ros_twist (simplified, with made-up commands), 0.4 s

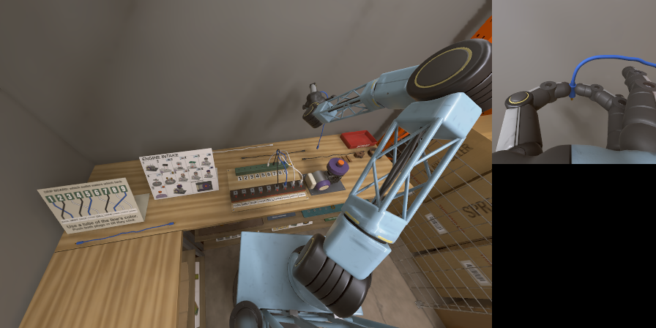R 949 -155 482, 96 -25 -11, -22 -46 -86, 5, tips 0 -17 159, 30 94 177, 0 11 161, -30 95 177. Base. Head 3 53. Camera 14 207 1004, 60 3 -80, 5 -100 0

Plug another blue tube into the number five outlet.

twist: {linear: {x: 0.000, y: 0.000, z: 0.000}, angular: {x: 0.00, y: 0.00, z: 0.00}}
gripper: {position: 0.000}
thumb: {thumb_x: 0.000, thumb_y: 0.000, thumb_z: 0.000}
index: {index_x: 0.000, index_y: 0.000, index_z: 0.000}
middle: {middle_x: 0.000, middle_y: 0.000, middle_z: 0.000}
ring: {ring_x: 0.000, ring_y: 0.000, ring_z: 0.000}
cmd_vel: {linear: {x: 0.000, y: 0.000}, angular: {z: 0.000}}
head: {pan: 0.00, tilt: 0.00}
